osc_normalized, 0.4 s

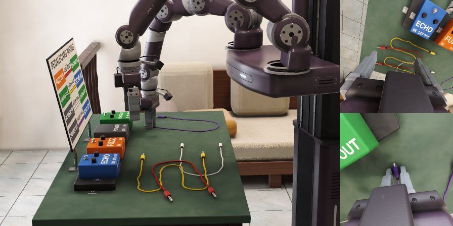R 352 -500 12, 0 -1 -100, -51 -86 0, 22. L 497 92 250, 0 0 -100, 0 -100 0, 94. Base. Camera 686 1648 703, -18 -94 -28, -98 20 -3

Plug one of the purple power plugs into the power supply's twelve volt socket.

[-0.001, 0.003, 0.040, 0.003, 0.003, 0.000, 1.00, 0.000, 0.000, 0.000, 0.000, 0.000, 0.000, -1.00, 0.000, 0.000, 0.000]
